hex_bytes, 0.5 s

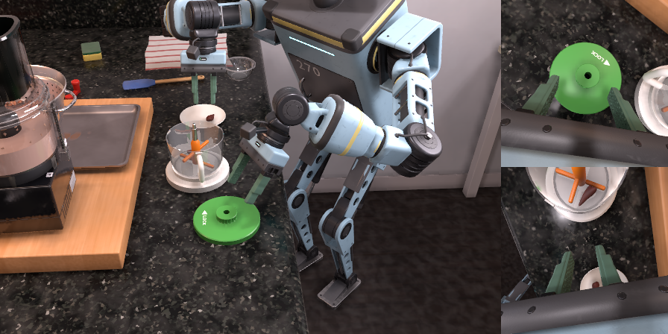R -120 657 1178, -1 97 -25, -100 -2 -2, 33. L -20 712 880, -49 83 -27, -48 1 88, 72. Base. Camera 801, 0 60 80, 100 0 0

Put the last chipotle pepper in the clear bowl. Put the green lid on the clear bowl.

2547C08E374E912A7EB3E80080080080080080058D800800800
